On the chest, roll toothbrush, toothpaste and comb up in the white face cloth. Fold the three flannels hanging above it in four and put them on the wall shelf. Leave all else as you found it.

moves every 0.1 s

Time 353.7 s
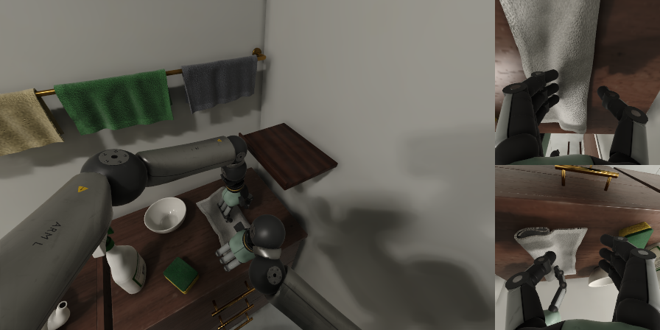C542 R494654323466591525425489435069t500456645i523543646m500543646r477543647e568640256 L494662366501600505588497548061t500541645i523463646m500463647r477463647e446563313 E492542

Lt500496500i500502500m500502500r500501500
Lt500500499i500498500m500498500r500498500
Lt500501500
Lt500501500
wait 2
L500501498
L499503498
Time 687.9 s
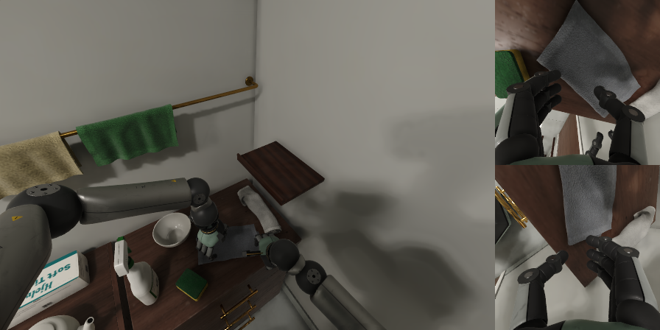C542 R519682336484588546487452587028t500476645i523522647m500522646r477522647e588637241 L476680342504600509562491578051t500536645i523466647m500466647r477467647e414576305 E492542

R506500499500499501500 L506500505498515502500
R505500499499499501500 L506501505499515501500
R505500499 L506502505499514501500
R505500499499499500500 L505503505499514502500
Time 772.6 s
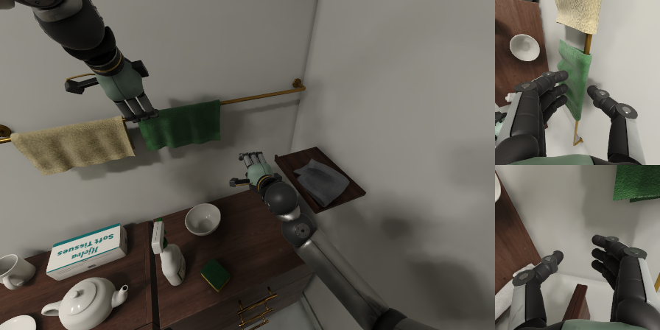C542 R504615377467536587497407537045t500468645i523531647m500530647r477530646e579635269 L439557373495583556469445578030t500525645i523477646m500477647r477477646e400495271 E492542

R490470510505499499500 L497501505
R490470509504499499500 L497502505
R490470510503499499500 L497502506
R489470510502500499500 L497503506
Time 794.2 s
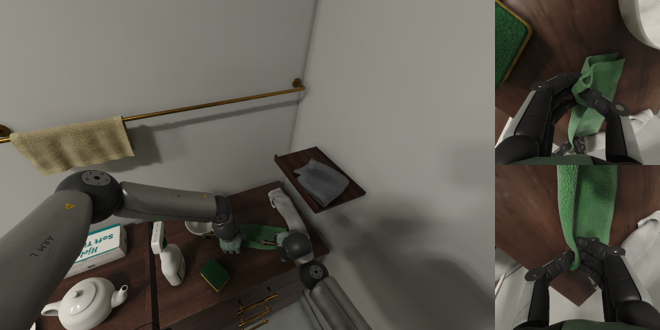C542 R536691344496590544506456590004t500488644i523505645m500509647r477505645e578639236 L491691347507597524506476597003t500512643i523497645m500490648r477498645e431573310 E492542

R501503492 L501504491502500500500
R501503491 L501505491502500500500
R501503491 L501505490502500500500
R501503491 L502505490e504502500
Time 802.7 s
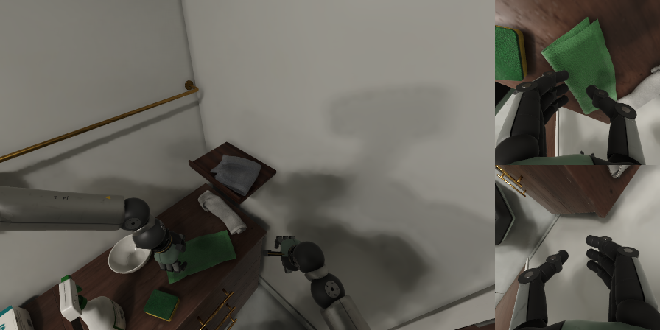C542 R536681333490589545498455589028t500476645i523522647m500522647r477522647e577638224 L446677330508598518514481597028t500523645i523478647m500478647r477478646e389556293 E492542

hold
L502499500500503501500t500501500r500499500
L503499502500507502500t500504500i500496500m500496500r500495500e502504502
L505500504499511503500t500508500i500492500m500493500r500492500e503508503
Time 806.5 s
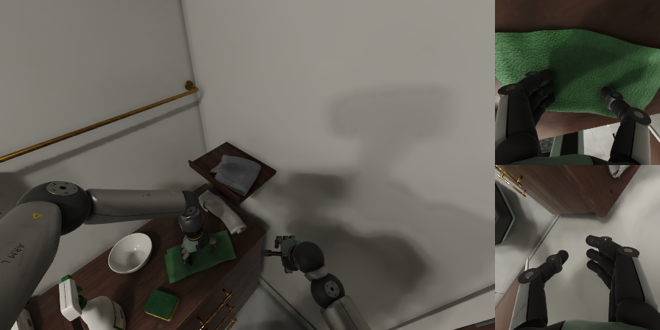C542 R536681333490589545498455589028t500476645i523522647m500522647r477522647e577638224 L458698341498600499593502536072t500546645i523456647m500456647r477457646e417576306 E492542

Lt500490500i500512500m500512500r500512500
Lt500489500i500512500m500512500r500512500
Lt500488500i500510500m500505500r500505500
Li500505500m500505500r500505500
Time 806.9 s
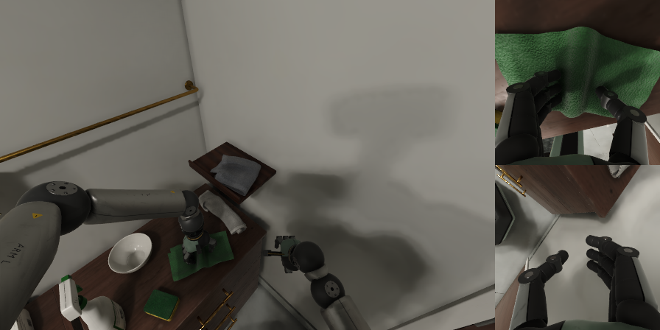C542 R536681333490589545498455589028t500476645i523522647m500522647r477522647e577638224 L458698341498600499593502536052t500537645i523468647m500468647r477468646e417576306 E492542

Lt500495500i500504500m500504500r500504500
Lt500495500
Lt500496499m500502500r500502500
Lt500491498i500505499m500504499r500503499
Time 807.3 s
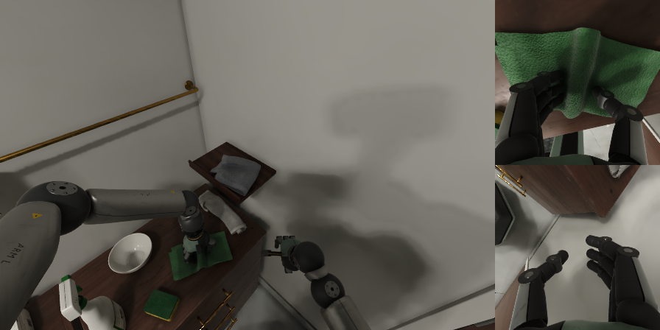C542 R536681333490589545498455589028t500476645i523522647m500522647r477522647e577638224 L458698341498600499593502536044t500532645i523470647m500470647r477470646e417576306 E492542

Lt500488497i500507498m500506499r500505499
Lr500505499
Lt500492499i500506500m500505500r500505500
Lt500496500
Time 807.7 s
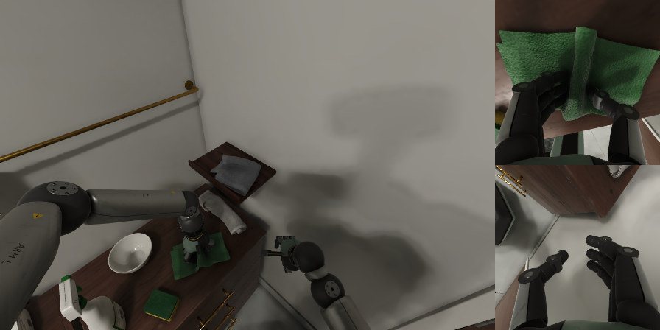C542 R536681333490589545498455589028t500476645i523522647m500522647r477522647e577638224 L458698341498600499593502536028t500522642i523477646m500476646r477475646e417576306 E492542

Lt500499501i500502500m500502500
Lt500501501i500502500
Lt500502501
Li500501501
Lt500503502m500500501
Lr500500501
Lt500503501
Lt500502501r500501501
Lm500501500
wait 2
Lt500499500i500502500m500502500r500502500
Lt500495499i500504499m500504499r500504499
Lt500492498i500506499m500506499r500506499
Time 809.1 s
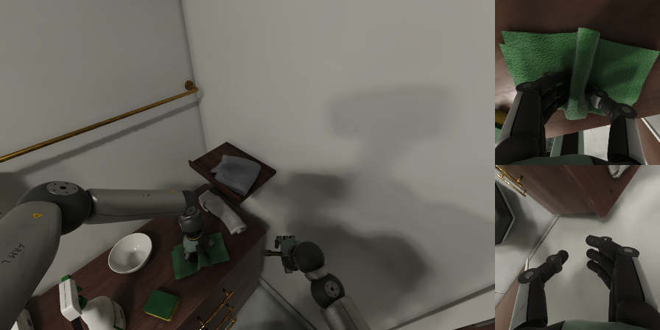C542 R536681333490589545498455589028t500476645i523522647m500522647r477522647e577638224 L458698341498600499593502536026t500522644i523479646m500478646r477477646e417576306 E492542

Lt500492498i500506499r500506499
Lt500493498i500505499m500505499r500505499
Li500505499m500504499r500505499
Lt500495499m500504499
Lm500504500
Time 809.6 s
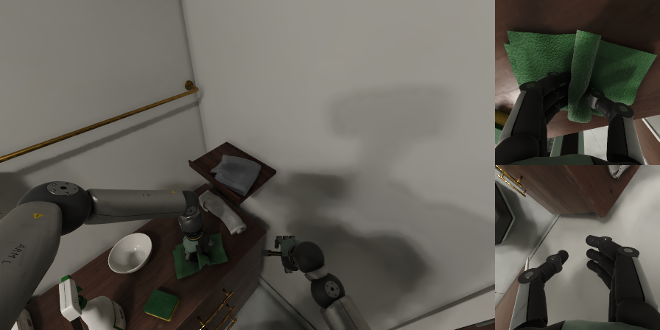C542 R536681333490589545498455589028t500476645i523522647m500522647r477522647e577638224 L458698341498600499593502536014t500515642i523485645m500483645r477484645e417576306 E492542

Li500503500r500503500
Lt500496499i500503500r500503500
Lt500495499i500504500m500504500r500504500
Li500504499m500505499
hold
Lt500494498i500504499m500505499r500504499
hold
hold
Lm500505499
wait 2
L501499498t500494498
L501495498
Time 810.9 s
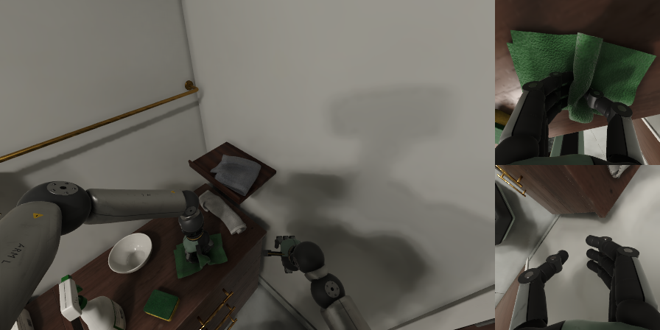C542 R536681333490589545498455589028t500476645i523522647m500522647r477522647e577638224 L458698341498600499593502536012t500514643i523488645m500484646r477486646e417576306 E492542

L500491499
L500487499501500499500t500494498i500503499r500503499
L500484499m500505498
L500484498500500499500
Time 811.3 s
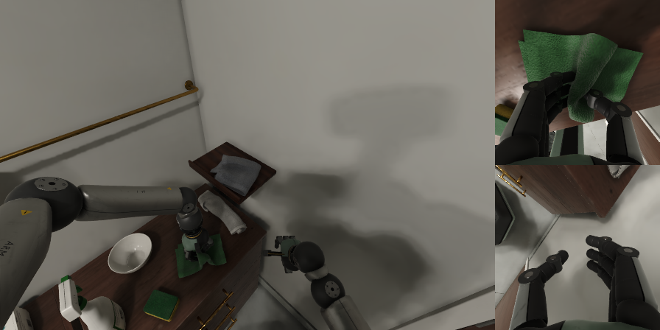C542 R536681333490589545498455589028t500476645i523522647m500522647r477522647e577638223 L458693341499600500593501536011t500514643i523488645m500484646r477487645e414572306 E492542

L499484499500500499500t500494498
L500484500
L500484499500500499500
L500484499m500506499
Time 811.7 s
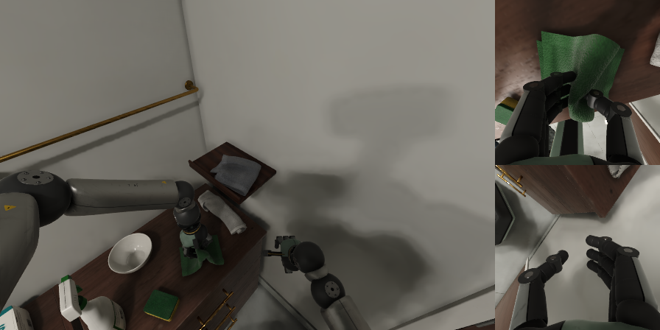C542 R536681333490589545498455589028t500476645i523522647m500522647r477522647e577638223 L458686341500600500594500535011t500514643i523488645m500484646r477487645e411568305 E492542

L499484499500500499500
L500484499
L499484499t500493497i500503499
L499485499501500499500r500503499
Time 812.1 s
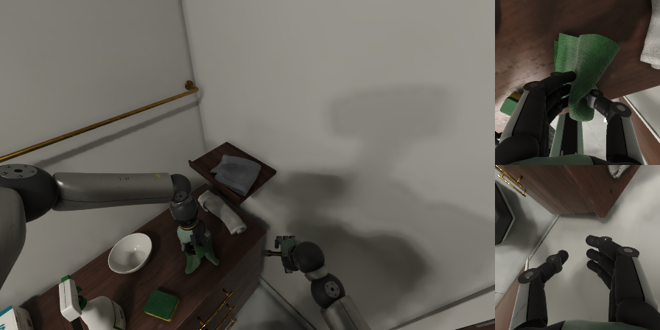C542 R536681333490589545498455589028t500476645i523522647m500522647r477522647e577638223 L458679341501600500594499535011t500514643i523489645m500485646r477488645e408564305 E492542

L499485499
L499484499
L498484499500500499500
L498484500
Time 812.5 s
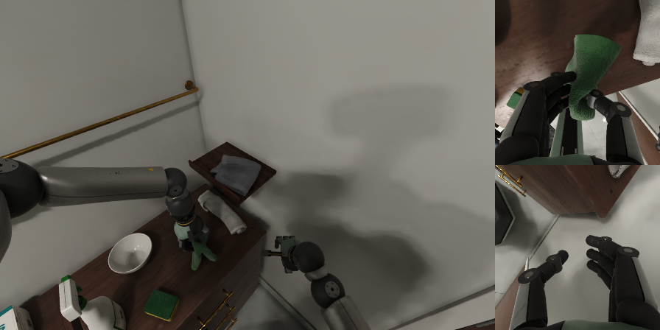C542 R536681333490589545498455589028t500476645i523522647m500522647r477522647e577638223 L457672341503600501593497535011t500514643i523489645m500485646r477488645e405560303 E492542

L499484500500500499500
L499484499501500498500
L498484499501499497500
L498485499501499497500
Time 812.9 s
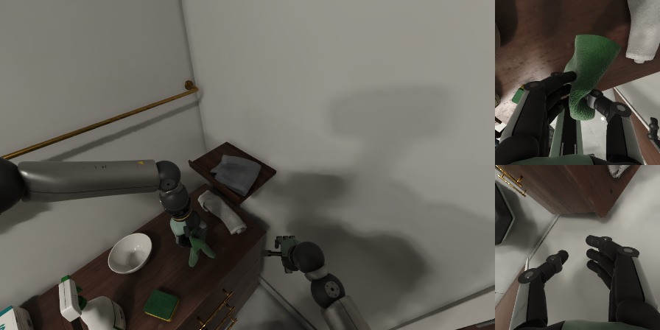C542 R536681333490589545498455589028t500476645i523522647m500522647r477522647e577638223 L457666341505600502593494536011t500514643i523489645m500485646r477488645e401556302 E492542

L497484500501499497500
L497484500501498497500
L497485500501498497500
L497485500501498496500
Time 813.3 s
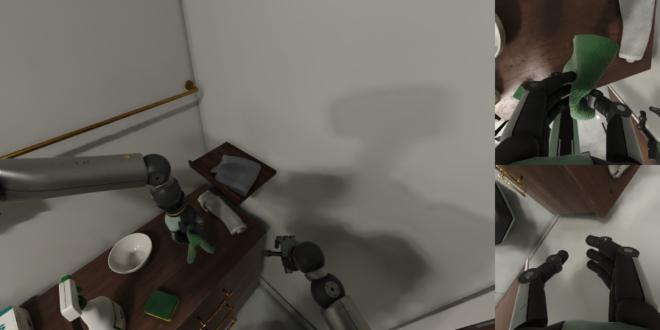C542 R536681333490589545498455589028t500476645i523522647m500522647r477522647e577638223 L455659342510599504592490538011t500514643i523489645m500485646r477488645e397553299 E492542

L497484501501498496500
L497485500502498496500
L498489499501498497500
L498492499501498497500r500502500
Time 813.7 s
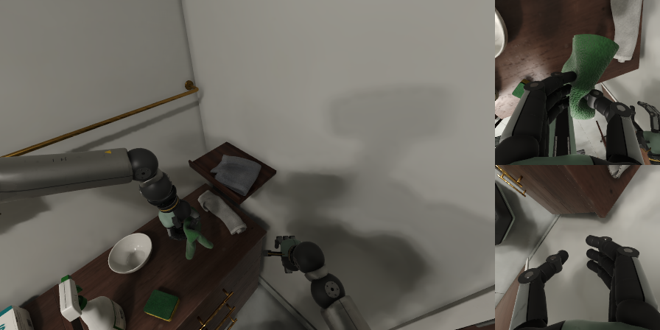C542 R536681333490589545498455589028t500476645i523522647m500522647r477522647e578638224 L454653342515599506590484540011t500514643i523489645m500485646r477488645e392551295 E492542

L499495500
hold
hold
L501499499
